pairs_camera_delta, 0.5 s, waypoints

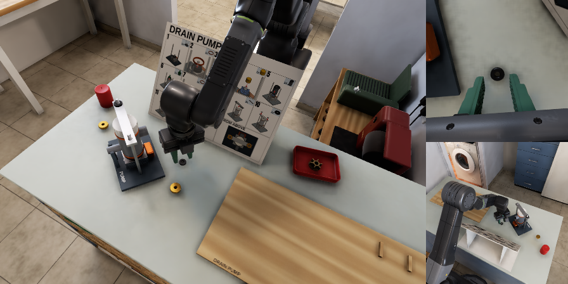R -90 42 719, -9 59 80, 90 -29 31, 34. Base. Camera 646, 9 -59 -80

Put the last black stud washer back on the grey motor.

position x=-2 y=+13 z=+20 rotation rx=+0.0 ry=-0.3 rz=-0.4
